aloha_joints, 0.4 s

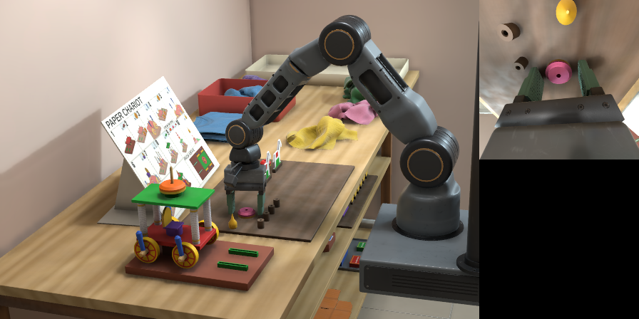R joints 4 31 109 11 43 -112, 493 -7 26, -2 14 -99, 99 16 0, 61. Torso joints 408. Base. Camera -94 1675 815, 31 -88 -35, -95 -32 -5
[0.075, 0.533, 1.895, 0.198, 0.751, -1.953, 0.64, 0.408, 0.000, 0.000, 0.000]

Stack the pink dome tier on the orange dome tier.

[0.075, 0.535, 1.899, 0.199, 0.744, -1.946, 0.42, 0.408, 0.000, 0.000, -0.001]
